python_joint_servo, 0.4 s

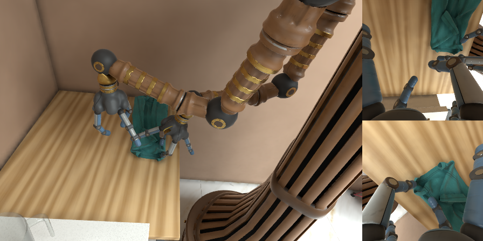R joints -41 4 -14 86 -2 -70 99, 431 223 50, 23 25 -94, 73 -68 0, 52, tips 0 -36 179, 146 0 158, 0 35 179, -144 0 159. L joints -28 14 52 100 -11 -112 58, 564 374 183, -5 -3 -100, -9 -100 4, 48, tips 0 34 179, 146 0 157, 0 -34 179, -146 0 157. Torso joints 625. Camera -21 806 827, 42 -65 -63, -78 -62 12
right.servo_j([-0.712, 0.067, -0.252, 1.504, -0.038, -1.220, 1.722])
right.gripper.move(0.052)
right.move_thumb(0.000, -0.036, 0.179)
right.move_index(0.146, 0.000, 0.158)
right.move_middle(0.000, 0.035, 0.179)
right.move_ring(-0.144, 0.000, 0.159)
left.servo_j([-0.492, 0.240, 0.907, 1.753, -0.193, -1.958, 1.018])
left.gripper.move(0.048)
left.move_thumb(0.000, 0.034, 0.179)
left.move_index(0.146, 0.000, 0.157)
left.move_middle(0.000, -0.034, 0.179)
left.move_ring(-0.146, 0.000, 0.157)
torso.move(0.625)

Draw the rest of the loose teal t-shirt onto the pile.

right.servo_j([-0.716, 0.073, -0.256, 1.447, -0.039, -1.170, 1.732])
right.gripper.move(0.051)
right.move_middle(0.000, 0.036, 0.179)
right.move_ring(-0.147, 0.000, 0.157)
left.move_index(0.145, 0.000, 0.157)
left.move_middle(0.000, -0.033, 0.179)
left.move_ring(-0.146, 0.000, 0.158)
